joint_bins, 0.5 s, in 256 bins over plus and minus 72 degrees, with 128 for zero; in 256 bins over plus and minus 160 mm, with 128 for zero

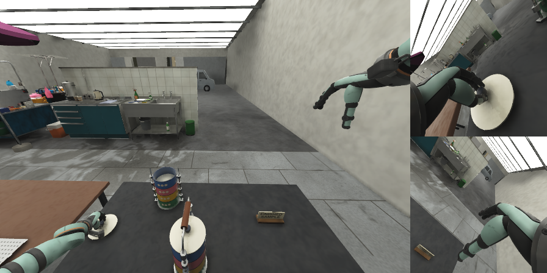R joints 91 78 -37 102 119 -113 77, 471 -271 598, 21 2 -98, 97 9 21, 81, tips 13 -10 103, 18 89 104, 3 90 105. L joints 5 62 -24 81 21 -35 75, 460 549 39, 24 11 -97, -88 -40 -26, 15, tips 13 -30 104, 21 -56 105, 5 -58 105. Torso joints 352. Base. Camera 102 11 696, 90 10 -43, 10 -99 0

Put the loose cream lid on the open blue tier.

128 128 128 128 128 128 128 255 128 128 128 128 128 128 128 128 128 127 140 129 140 139 120 132 0 128 128 128 128 128 128 128 128 128 127 128 128 128
